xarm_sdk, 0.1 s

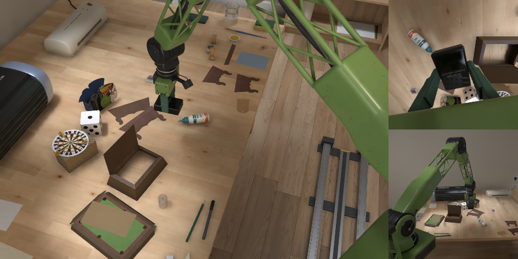R 927 18 192, 0 0 -100, -55 84 0, 60. Camera 109 617 1146, 51 -45 -73, -65 -76 1
arm.set_servo_cartesian([927.0, 17.6, 191.6, -179.7, -0.1, -146.8])
arm.set_gripper_position(486)

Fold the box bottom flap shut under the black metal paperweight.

arm.set_servo_cartesian([948.9, 64.4, 204.6, -179.7, -0.1, -149.8])
arm.set_gripper_position(406)
